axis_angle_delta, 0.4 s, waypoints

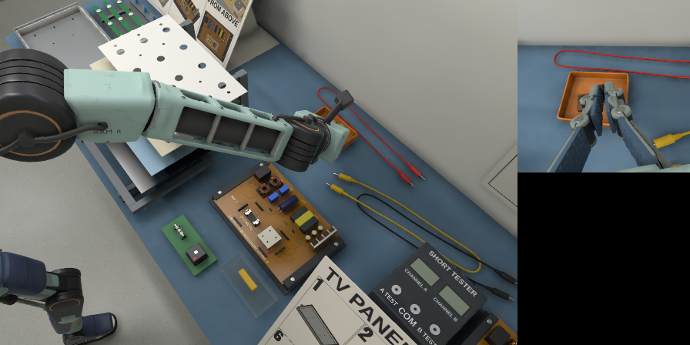R 839 158 69, 53 50 -68, 69 -72 1, 5. Base. Camera 545 -308 754, 13 50 -85, 97 -26 0

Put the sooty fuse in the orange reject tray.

position: 2.2 1.3 -1.4; rotation: 0.31 -0.17 -0.94 8.5; gripper: 0.0
base: 0.0 0.0 0.0
